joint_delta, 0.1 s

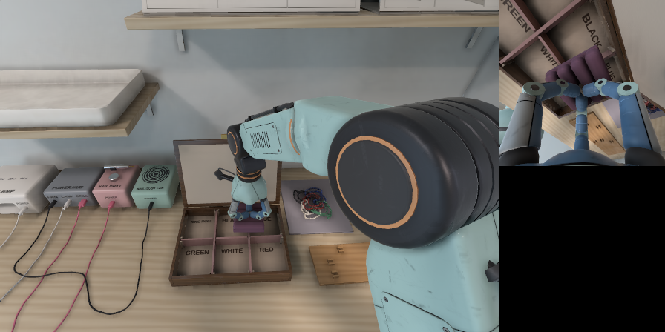R joints -16 22 90 -4 58 83, 489 139 880, -1 -1 -100, 42 -91 1, 5, tips 0 -11 131, 9 5 132, -8 5 132. Torso joints 146. Base. Head -8 39. Camera 68 198 1407, 76 -11 -64, -14 -99 0

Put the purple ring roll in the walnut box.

R454541434494523548495t500505497i489498494m509497493 B500500500 E500499
